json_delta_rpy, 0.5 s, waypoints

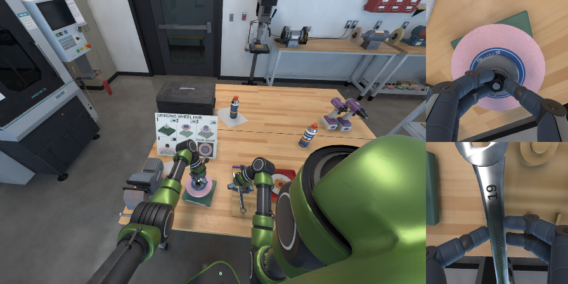R 371 -351 1031, 1 2 -100, -47 -88 -2, 15, tips 0 -16 129, 12 16 131, -12 16 131. L 526 -187 1040, 5 2 -100, -94 -35 -5, 12, tips 0 17 145, 12 -12 146, -12 -14 146. Base. Camera 103 -41 1836, 59 -33 -74, -49 -87 0

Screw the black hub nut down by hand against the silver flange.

{"right": {"position": {"x": 0.3, "y": -0.1, "z": 0.4}, "grip": 0.00, "thumb": {"thumb_x": 0.0, "thumb_y": 5.3, "thumb_z": -2.5}, "index": {"index_x": 0.0, "index_y": -5.6, "index_z": -2.7}, "middle": {"middle_x": 0.0, "middle_y": -4.1, "middle_z": -1.8}}, "left": {"position": {"x": -0.6, "y": 0.4, "z": -0.3}, "rotation": {"roll": 0.1, "pitch": 0.3, "yaw": -13.4}, "grip": 0.00, "thumb": {"thumb_x": 0.0, "thumb_y": -10.5, "thumb_z": -3.7}, "index": {"index_x": 0.0, "index_y": 6.4, "index_z": -2.6}, "middle": {"middle_x": 0.0, "middle_y": 7.3, "middle_z": -2.6}}, "base": {"forward": 0.0, "left": 0.1, "turn_left": 0.0}}
